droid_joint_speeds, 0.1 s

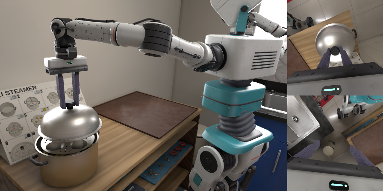R joints 146 76 -108 118 -59 115 -112, 300 -350 396, 0 0 -100, 34 94 0, 128. L joints 53 115 -58 74 105 -92 -27, 196 724 273, 1 0 -100, -17 99 0, 37. Torso joints 397. Base. Camera -519 868 558, 80 -51 -33, -52 -85 5

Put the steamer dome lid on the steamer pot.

[0.00, 0.01, 0.00, 0.00, 0.00, 0.00, 0.00, 0.00, 0.07, -0.09, -0.42, -0.12, 0.05, 0.33, -0.15, 1.00, 0.000, 0.000, 0.000, 0.00]
